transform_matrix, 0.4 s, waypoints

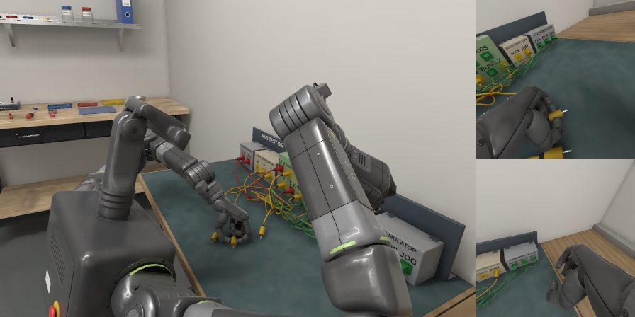R 442 -314 271, 39 27 -88, 57 -82 0, 13, tips 17 27 106, 18 67 108, 6 44 75, -10 40 67, -21 39 60. L 398 0 -3, -23 -29 -93, -79 61 0, 1, tips 18 -34 106, 18 -58 107, 6 -44 65, -10 -41 57, -22 -40 53. Base. Camera -39 -573 531, 57 74 -35, 79 -61 2
right matrix: 0.726 0.565 0.392 0.442 0.495 -0.825 0.272 -0.314 0.477 -0.004 -0.879 0.271; gripper: 0.013; thumb: 0.017 0.027 0.106; index: 0.018 0.067 0.108; middle: 0.006 0.044 0.075; ring: -0.010 0.040 0.067; little: -0.021 0.039 0.060
left matrix: -0.570 -0.789 -0.229 0.398 -0.732 0.614 -0.294 0.000 0.373 0.000 -0.928 -0.003; gripper: 0.001; thumb: 0.018 -0.034 0.106; index: 0.018 -0.058 0.107; middle: 0.006 -0.044 0.065; ring: -0.010 -0.041 0.057; little: -0.022 -0.040 0.053
base: 0.000 0.000 0.000

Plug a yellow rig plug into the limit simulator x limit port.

right matrix: 0.726 0.565 0.392 0.441 0.496 -0.825 0.272 -0.314 0.477 -0.003 -0.879 0.271; gripper: 0.014; index: 0.017 0.067 0.108; middle: 0.006 0.044 0.074; ring: -0.010 0.040 0.066
left matrix: -0.396 -0.904 -0.160 0.424 -0.839 0.427 -0.336 0.033 0.372 0.001 -0.928 0.066; thumb: 0.018 -0.039 0.104; index: 0.019 -0.052 0.105; middle: 0.006 -0.045 0.063; ring: -0.010 -0.042 0.056; little: -0.022 -0.041 0.051
